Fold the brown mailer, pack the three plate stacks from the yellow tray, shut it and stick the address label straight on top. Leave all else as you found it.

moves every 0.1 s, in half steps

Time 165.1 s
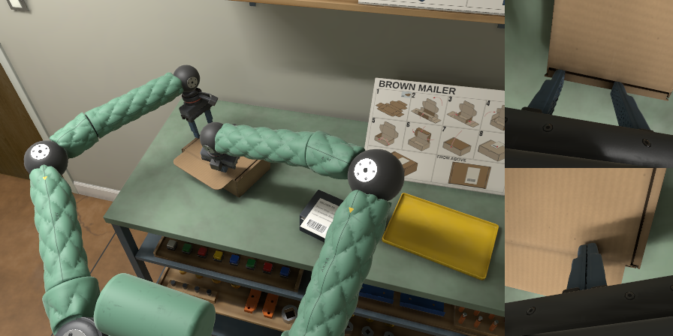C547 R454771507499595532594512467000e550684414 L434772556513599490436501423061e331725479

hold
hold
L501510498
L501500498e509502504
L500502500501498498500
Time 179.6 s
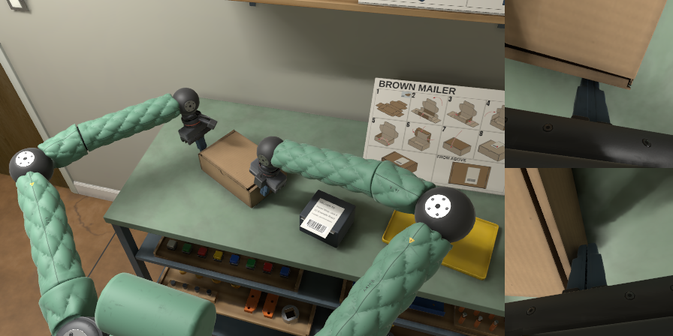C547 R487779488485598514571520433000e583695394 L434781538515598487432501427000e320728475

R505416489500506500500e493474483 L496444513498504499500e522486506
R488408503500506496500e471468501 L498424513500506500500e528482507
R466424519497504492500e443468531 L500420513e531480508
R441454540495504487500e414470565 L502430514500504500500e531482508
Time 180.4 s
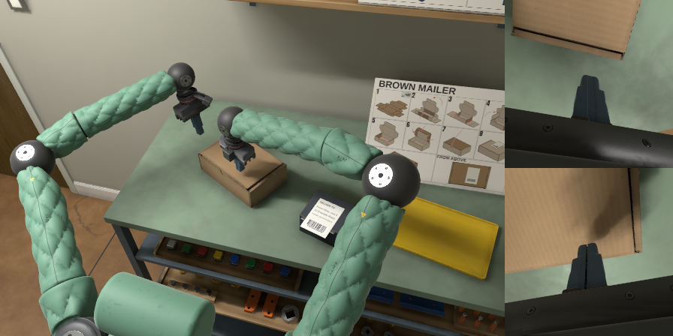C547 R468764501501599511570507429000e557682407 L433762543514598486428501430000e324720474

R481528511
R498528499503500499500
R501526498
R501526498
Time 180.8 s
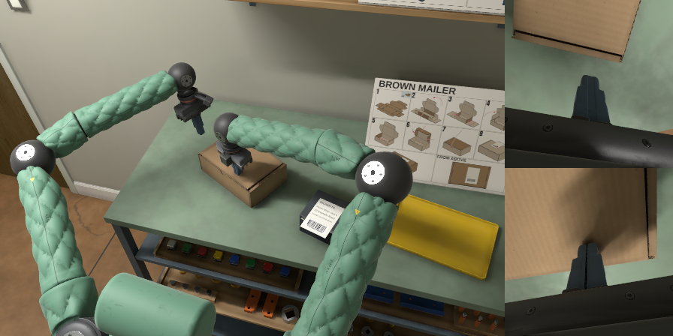C547 R466771503503599512570507429000e554683411 L434761542514598487428501430000e324720474

R500524500
R501514498
R501506498
hold
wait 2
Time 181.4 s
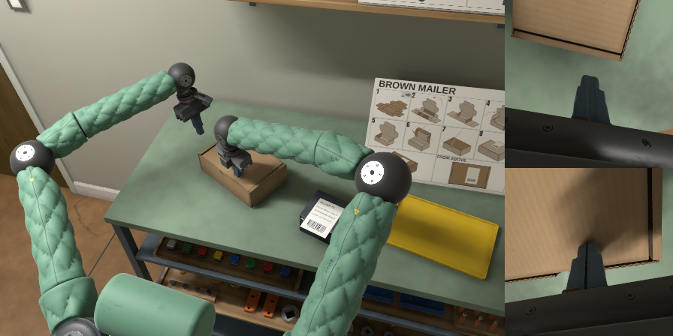C547 R466773503503599512570507429000e554685412 L433761542514598487428501430000e324720474

hold
L503496499
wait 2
L501496498
hold
R501502498 L501496494
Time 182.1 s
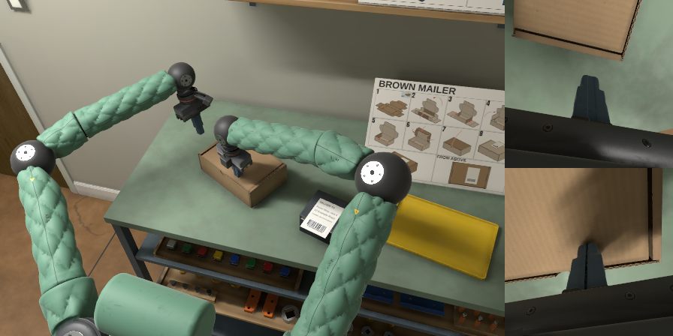C547 R466773503503599512570506429000e554685412 L434761542514598487428501430000e325720474

R501484498e493500505 L496494471506498496500
R505460498500500500509e495494497 L490490447512496493500
R526440497499502502500e511498490 L480484417518494491500
R554434495495502502521e532506484 L478482397523492489500
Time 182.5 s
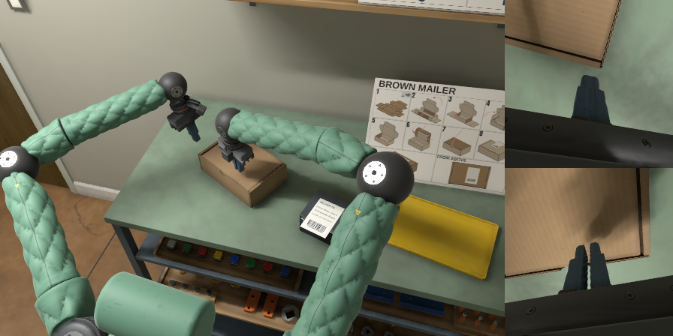C547 R469765503503599511570506429017e554682409 L430760531520598496431511429000e314720469

R580444496492500503500e543514485 L481480391523492489500
R593456500490500502512e546520487 L484484390523492489500
R597462502490500502500e544524488 L492486392523492489500
R589466500490500502507e536522489 L502484394522490486510
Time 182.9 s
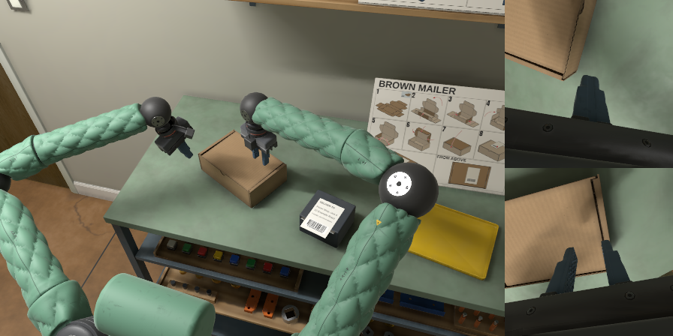C547 R487756503501600504570503428040e565684403 L428757509528595515437530428000e297721457

R575468500490500502500e528518493 L523484396521492488506
R559474497 L544482399520492490508
R532486498 L567484410518494491500
R514496498498502499500 L583486420515494492503e545462522
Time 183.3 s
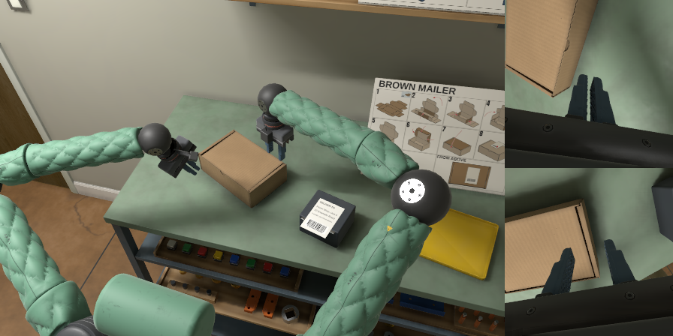C547 R497752503500600501570501428040e571686399 L435754491533590529443543430006e294718453

R503498499 L593486427512496493500e564450528
R501498498500500500500 L594486432512496493503e577444530
L594486434512496493500e583446531
L596484433512496493503e592444531
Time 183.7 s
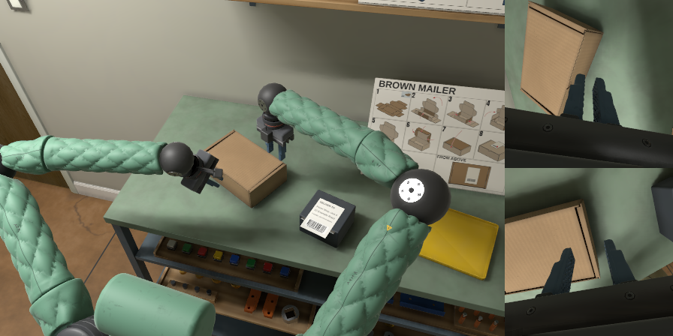C547 R497752503500600500569500428040e570686399 L456752475537584539449554433015e308706458

L596484433512496493500e600444528
L595486435512496493503e604444523
L594488434512496494500e610444519
L594486434512496494503e615444515
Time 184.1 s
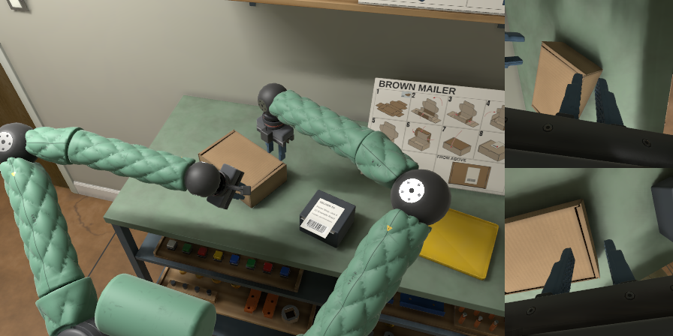C547 R497752503500600500569500428040e570686399 L476750462539579547454561436021e329693461

L596484433512496493500e622444509
L596486433512496493504e624446504
L594486434514496493500e628450497
L594486434514496493503e630454489
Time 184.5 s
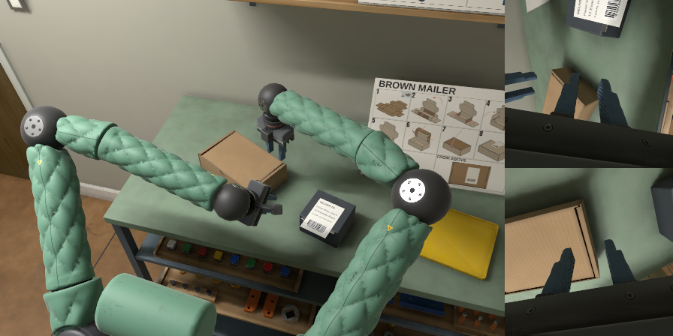C547 R497752503500600500569500428040e570685399 L495747449541572556459569441028e355680460

L594486432512496493500e630458482
R499496497 L590486437512496493500e623464479
L578486444512496494500e609470477
L558488457509498495500e582482482
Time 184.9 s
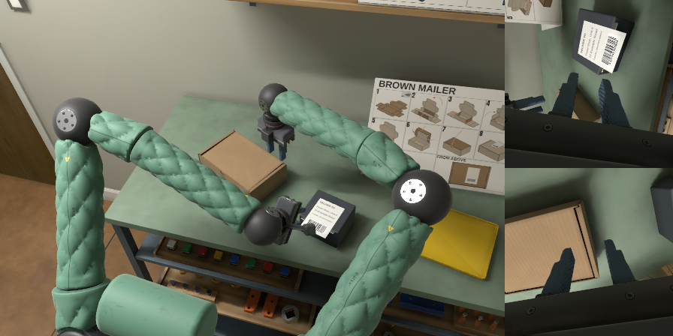C547 R498752503500600500569500428040e570686399 L513745437542566563463575446028e380670454

L530492474
hold
hold
hold
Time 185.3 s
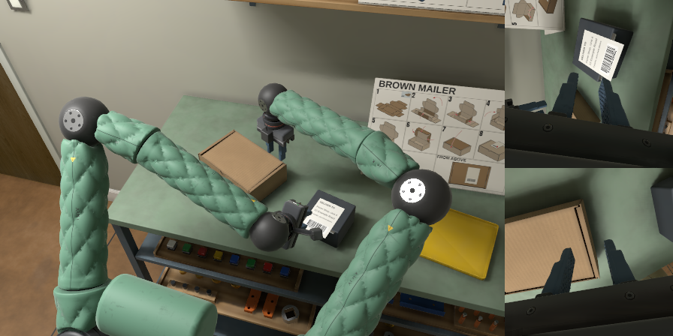C547 R497752503500600500569500428040e570685400 L515744435543564563464576447028e385668452

L499498497
hold
hold
R496496498
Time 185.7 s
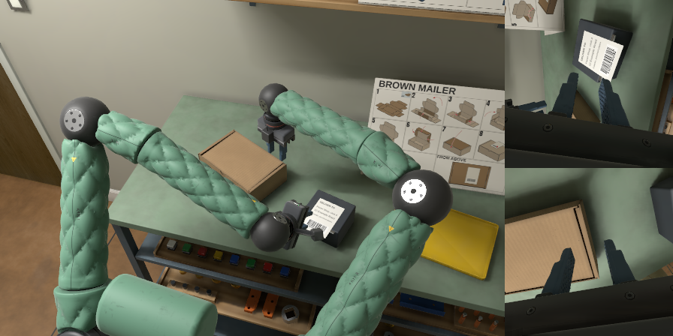C547 R498752503500600500569500428040e570685399 L516744434543564563464576447028e386668452

L495498497
hold
hold
hold
L498510499507500495500
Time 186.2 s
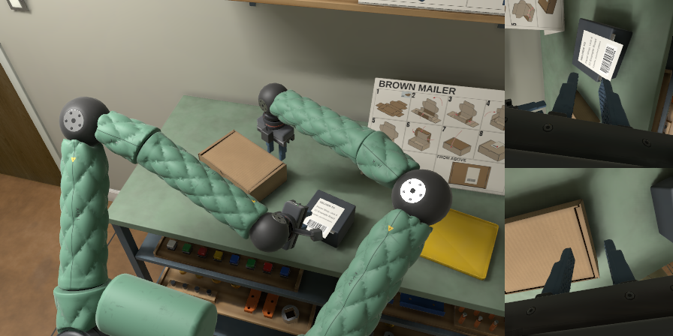C547 R498752503500600500569500428040e570685399 L516745434543564563464576447028e386668452

R496498498 L499526502514498489500
L501544503522498486500
L500554504527500484500
L500558504529500481500
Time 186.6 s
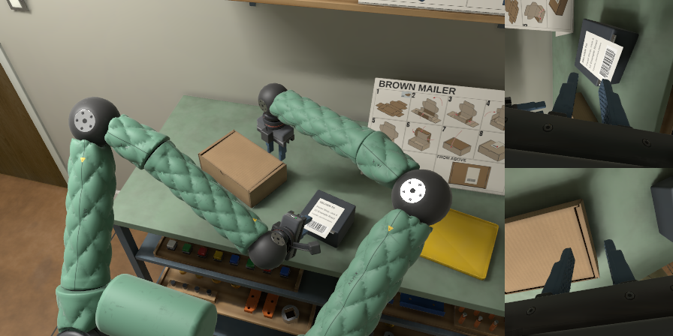C547 R497752503500600500569500428040e570685399 L516751435547553570470585455028e393668452

L498558504530500479500e572518503
L499558502529498481500
L501556503531498482497
L507552514526500483500
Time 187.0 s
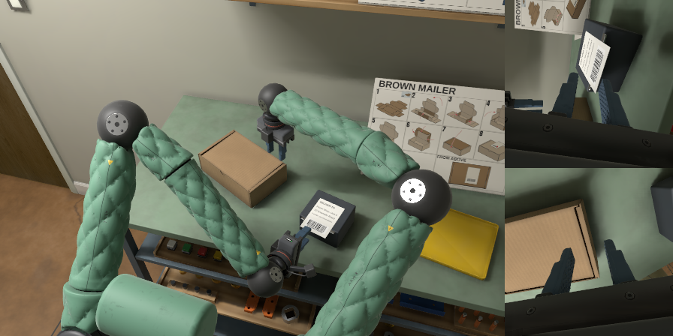C547 R497752503500600500569500428040e570685399 L516764436552530580484595474028e410672451

L516542527520500485500
L519528535513500491496e540530514
L520510536506500496496e515518511
L518500533e498512513
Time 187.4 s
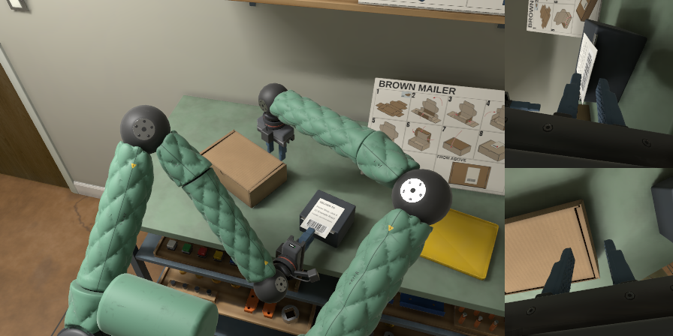C547 R497752503500600500569500428040e570685400 L521772443555515582492599487021e419677452

L514498527
L508496515
hold
hold
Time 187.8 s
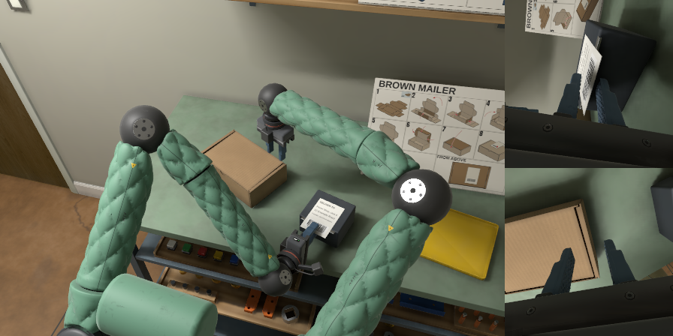C547 R497752503500600500569500428040e570685399 L523772447555515582492599487021e418677453

L497496496500500500479
hold
hold
hold
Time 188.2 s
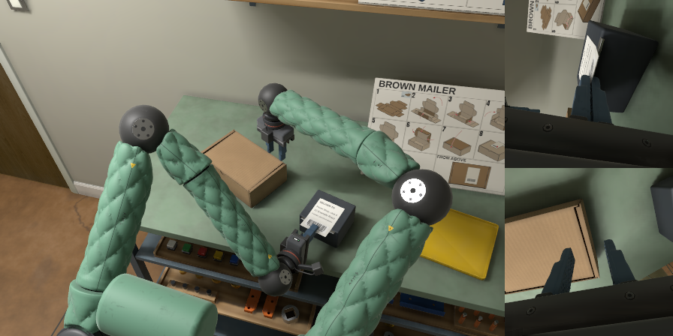C547 R497752503500600500569500428040e570685400 L523771447555515582492599488000e418677453

hold
hold
L495484496
L495460493
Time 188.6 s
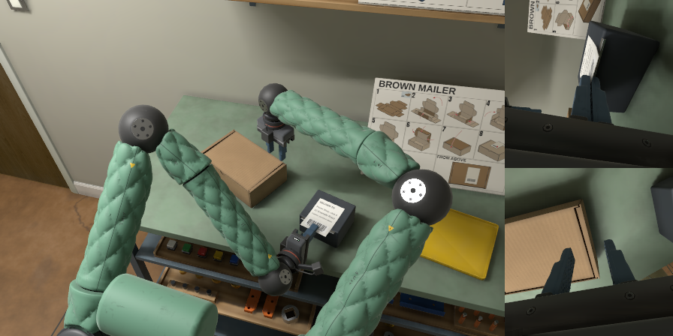C547 R498753503500600500569500428040e570685400 L523770447555515582492599488000e417677453

L486426487497500501500e444466487
L477408487496500503500e425456480
L461414512496502503500e396466495
L444434544496506503500e372486517
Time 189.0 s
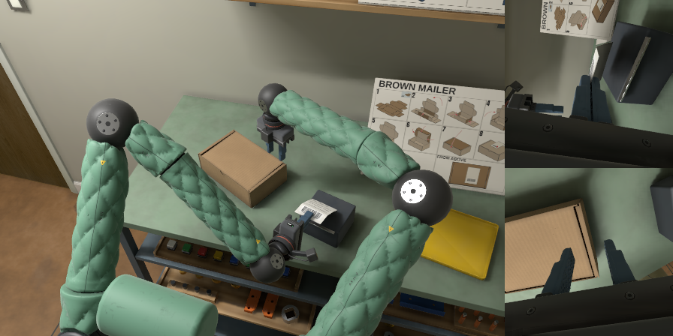C547 R497752502500600500569500428040e570685399 L519755446555517582490599486000e402668449

L431466571497508501500e363510532
L426486585497508501500e365526537
L426494586497508501500e366536536
L426492585497508501500e362540529
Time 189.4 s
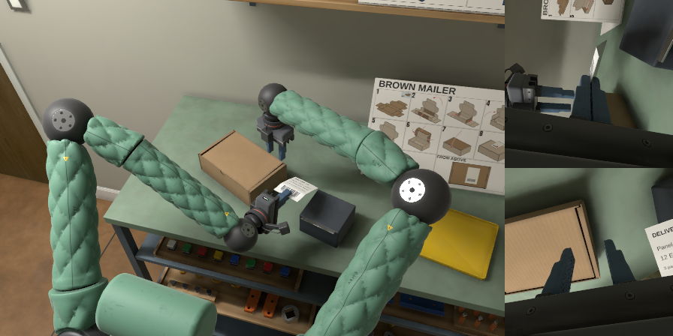C547 R497752503500600500569500428040e570685400 L503750465560520578488598484000e374670454

L425494582496508503500e364546524
L425494584496508503500e366550516
L426494586499508502500e370552511
L426494585499508502500e378554504
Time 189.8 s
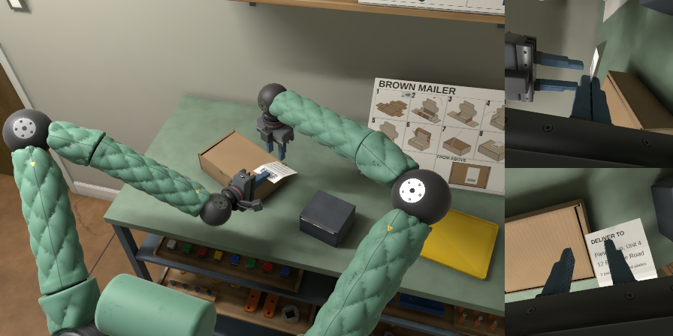C547 R497752503500600500569500428040e570685399 L488750483564522574486598484000e346679457

L427494587496508503500e384554498
L427492587496508503500e389560496
L427494583497508501500e390582503
L431494580499506502500e401584504
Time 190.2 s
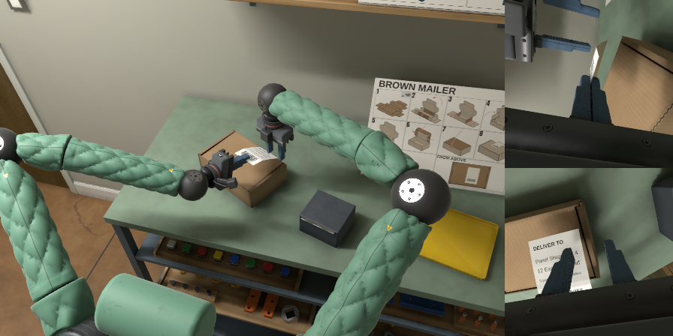C547 R497752503500600500569500428040e570685399 L473749501568525569483597482000e320691455

L440494569499506502500e420582506
L454492554499504502500e443562504
L475496530
L495496506500502500500
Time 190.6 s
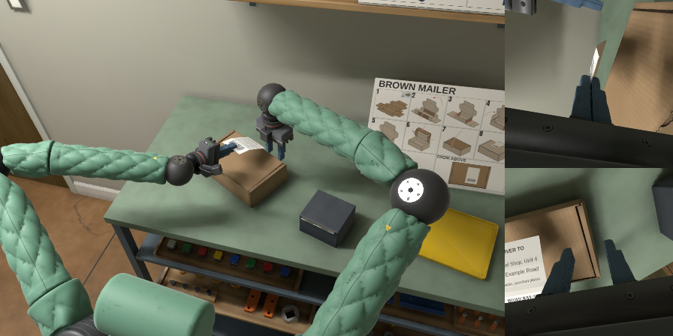C547 R497752503500600500569500428040e570686399 L465749511569526567482597482000e307703454

L504496495
hold
hold
hold
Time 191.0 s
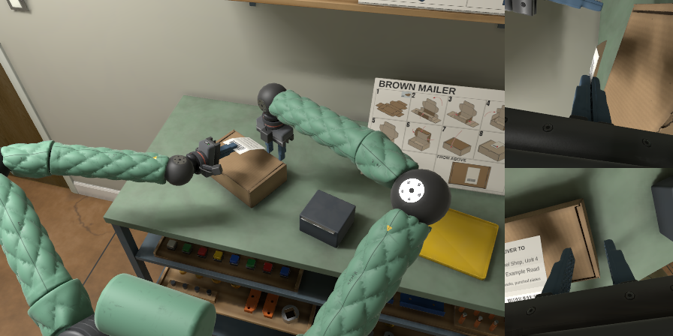C547 R497752503500600500569500428040e570686399 L465749511570526567482597482000e306703454

R488502512 L503516499
R474506527 L507534499
R456514546e449516560 L504546500500498500500
R445518556e436518569 L500548496
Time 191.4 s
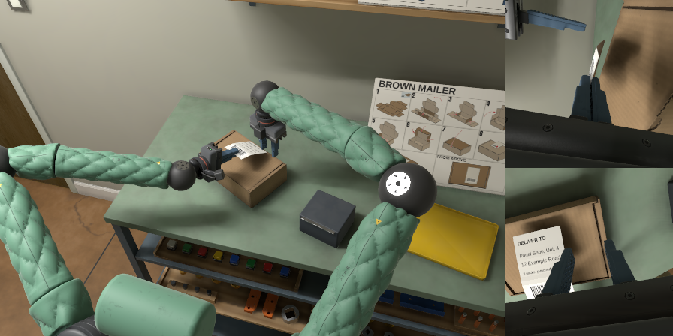C547 R492754509500600500569500428040e565687405 L466755511569526567482597482000e307707458

R438518559e430524573 L494546490
R441524558e432532572 L491544487
R453538546e447536565 L492542485
R467556533e462540557 L494540484
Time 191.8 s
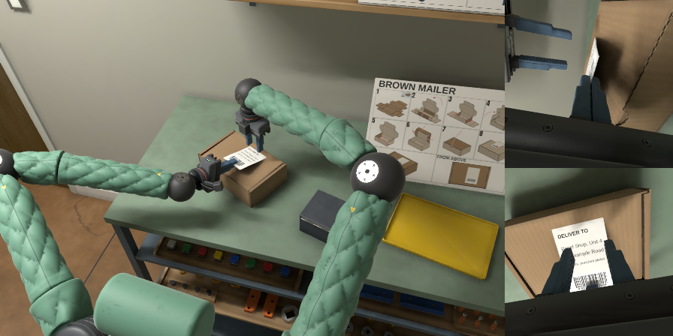C547 R479762522500600499569499428040e553690417 L464766509569526568482597482000e306714461

R486556515e481538540 L498524490
R496546503e491532529
R502528496 L500496496
R502518496
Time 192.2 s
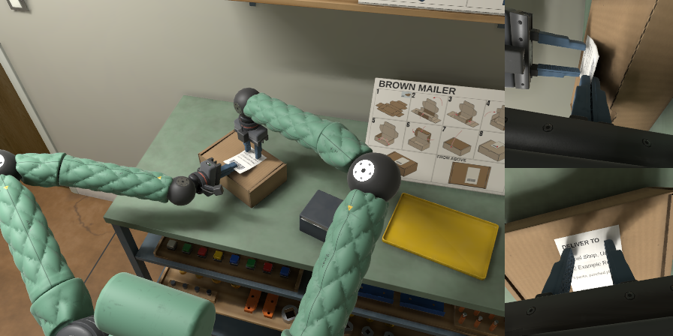C547 R478771523500600500569500428040e552694421 L463768509569526568482597482000e306716462

R502516496
R501516498 L501498498500500500514
R501510498
hold
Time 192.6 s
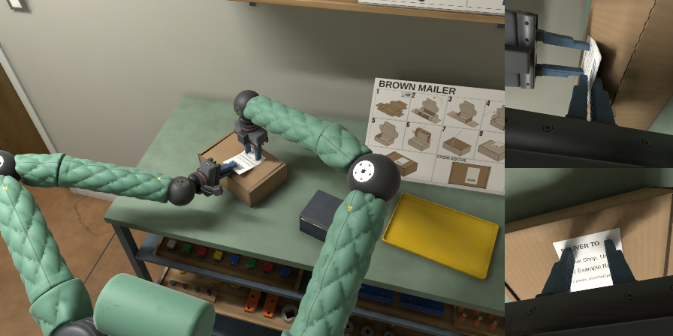C547 R478772523500600500569500428040e552695422 L463768509569526568482597482006e306716462

hold
hold
hold
L501494498
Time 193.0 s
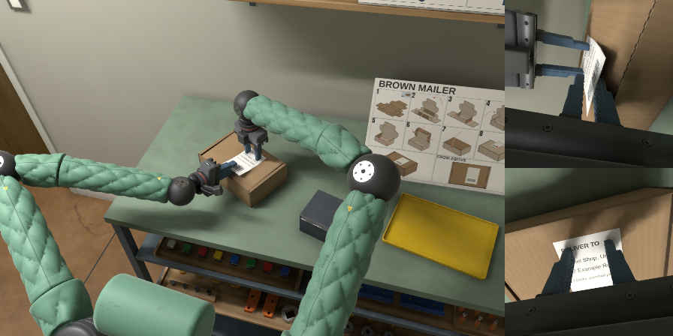C547 R478772523500600500569500428040e552695422 L463768509569526568482597482014e306716462

L494488490
L483480481
R503510499 L469476467e471492473
R500508496 L461474461e461498466
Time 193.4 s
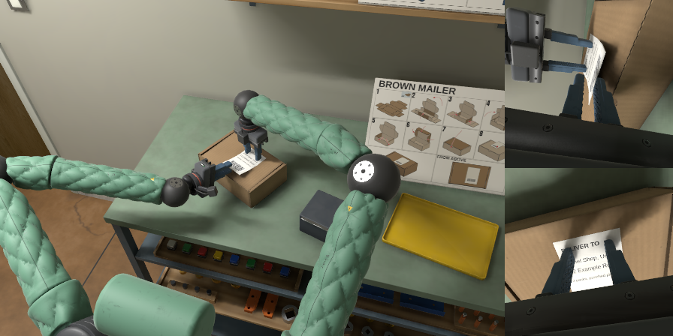C547 R478772523500600500569500428040e552695422 L459765505569525568482597482014e302715458

R493492488 L447468463e438526459
R480478477 L431464472e420542449
R468482465 L420456477e409552439
R464496459 L418452481e416556435
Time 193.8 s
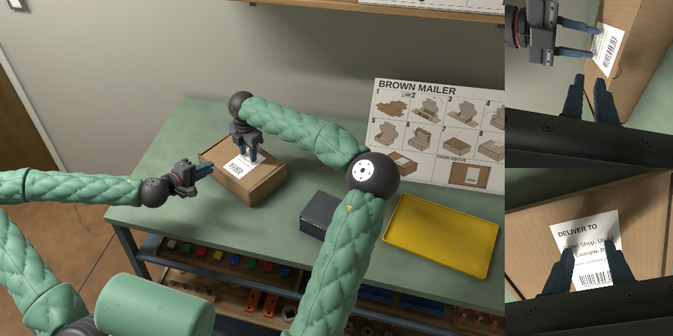C547 R473770519500600500569500428040e551693420 L444758500569526568482597482014e286722447

R478514472 L430460484e430550442
R493522488 L447470490502500501540e450540456
R503518499 L478486496501500503540e475526483
L495494497499500502540e492516498
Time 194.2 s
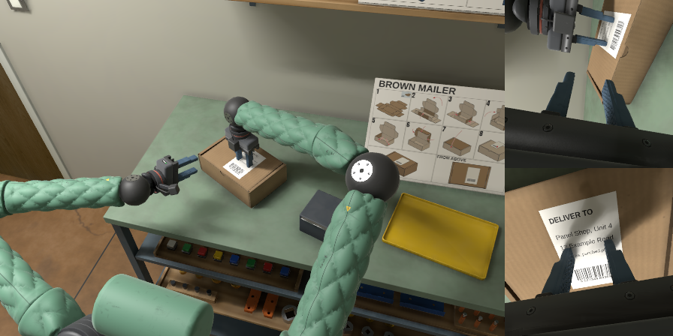C547 R471772516500600500569500428040e551693420 L435753498569526568481597482048e274730437

L503498499500500500540e500508504
L503496499500500500540e501502503
L501498498500500500534e499502502
hold
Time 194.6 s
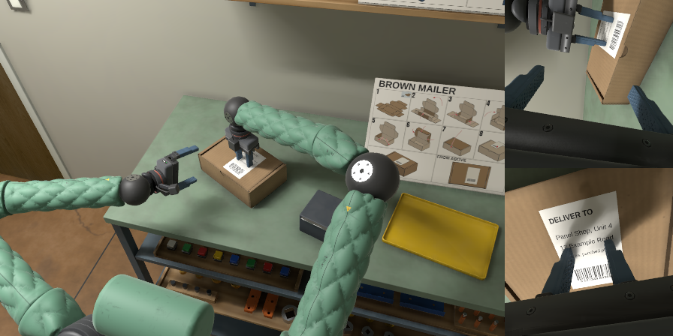C547 R471772516500600500569500428040e551693420 L435753498569526568481597482110e274730437

hold
R500506496
R491492487
R480478477
R468480465500498500500e482488500
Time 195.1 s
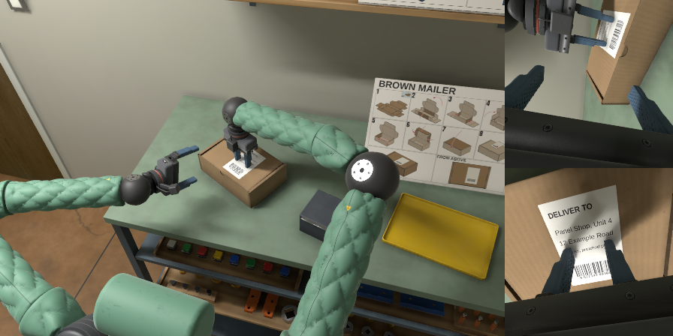C547 R469771515500600500569500428040e551692420 L435754499569526568481597482110e274730437

R464496459e480490504
R475516468
R491522487
R501518498
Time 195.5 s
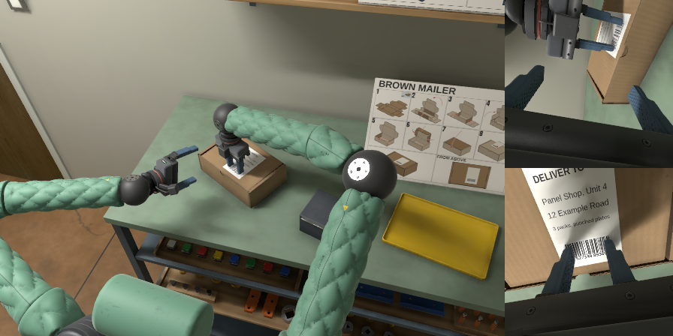C547 R463772509501600500570500429040e549690419 L434753498569526568482597482110e274730437

hold
R503510499
hold
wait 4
L503496499
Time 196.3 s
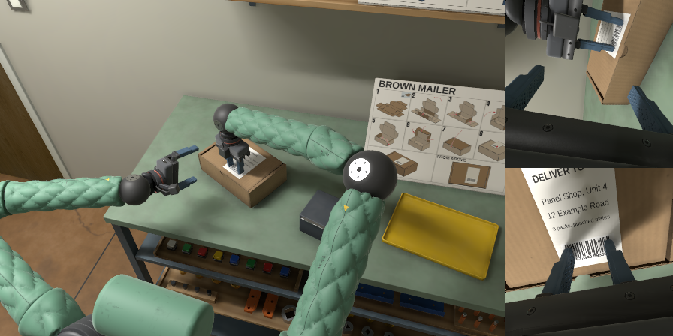C547 R463773509500600500570500429040e549690419 L435753498569526568482597482110e274730437

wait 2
L501496498
hold
R503504499
R503480499
R504450495500500500518e493492497
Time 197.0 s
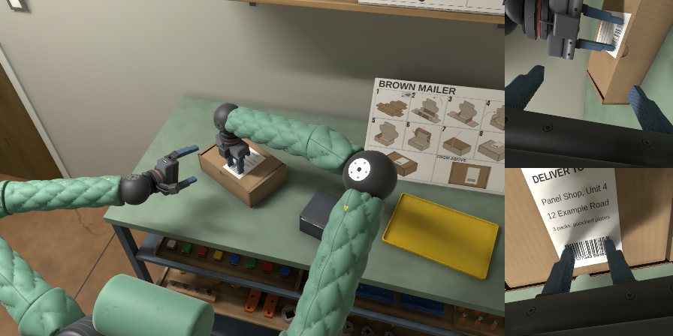C547 R464772509500600500570500429040e549690419 L435753499569526568481597482110e274730437

R513418477e504474478
R527406453500500500540e521466461
R543412432500500500532e540468448
R551430420500500500531e548474441
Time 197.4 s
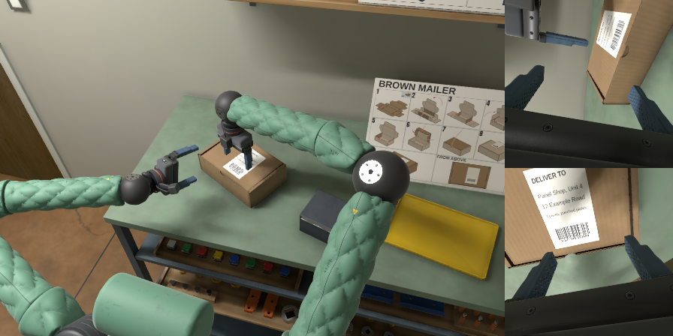C547 R468755501501600500570500429090e554682409 L435753498569526568482597482110e274730437

R547448429e544484450
R538460443e534490461
R520478467
R507490486
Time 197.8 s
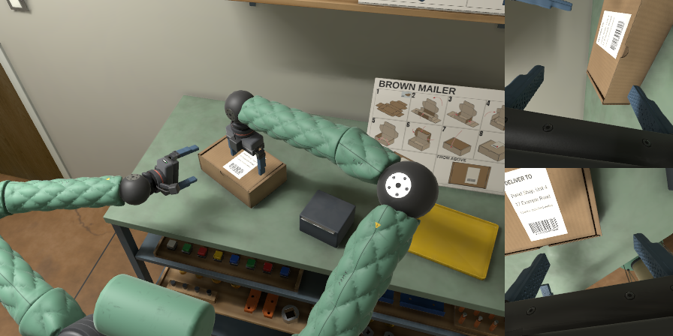C547 R476747490500600501570500429110e563678398 L435753498569526568481597482110e274730437

hold
R501498498
hold
hold
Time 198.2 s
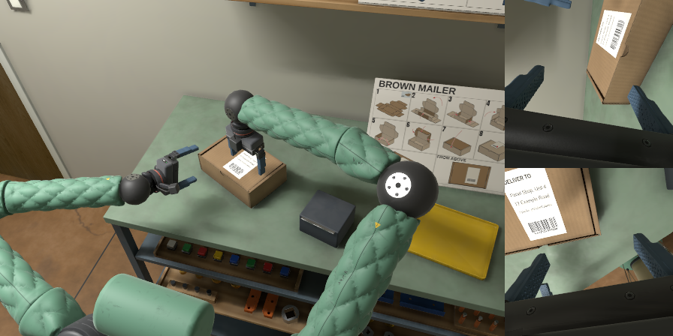C547 R476747490501600500570500429110e563678398 L435753498569526568482597482110e274730437

R504498495
hold
R504498497
hold
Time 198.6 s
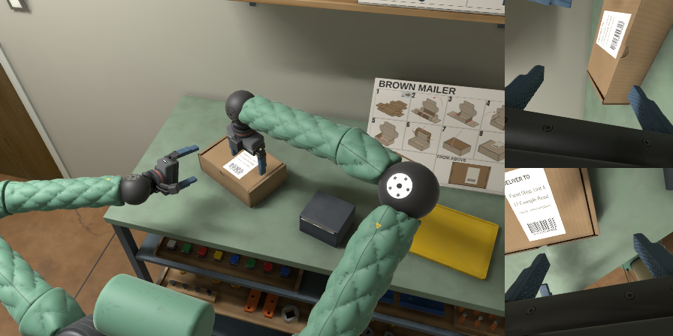C547 R476747490501600500570500429110e563678398 L435753498569526568481597482110e274730437

hold
hold
hold
hold
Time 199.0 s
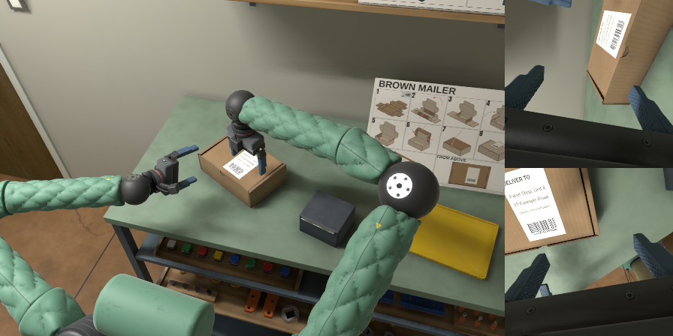C547 R476747490501600500570500429110e563678398 L435753498569526568482597482110e274730437

hold
hold
hold
hold
